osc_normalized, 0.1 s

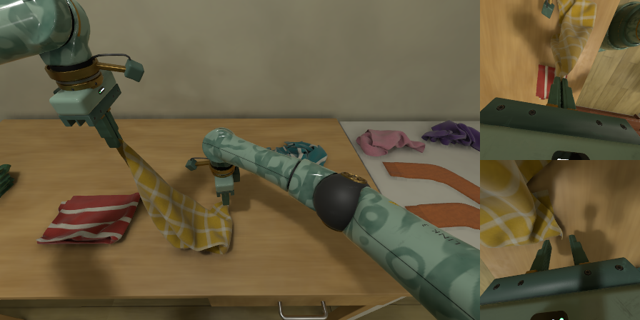R 519 46 869, 0 0 -100, 99 14 0, 36. L 466 255 1136, 0 0 -100, -100 -1 0, 2. Base. Head 0 45. Camera 137 0 1408, 71 0 -71, 0 -100 0

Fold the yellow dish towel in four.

[-0.001, 0.005, -0.052, 0.000, 0.004, -0.023, 0.35, 0.000, 0.000, 0.000, 0.000, 0.000, 0.000, 0.95, 0.000, 0.000, 0.000, 0.000, 0.000]
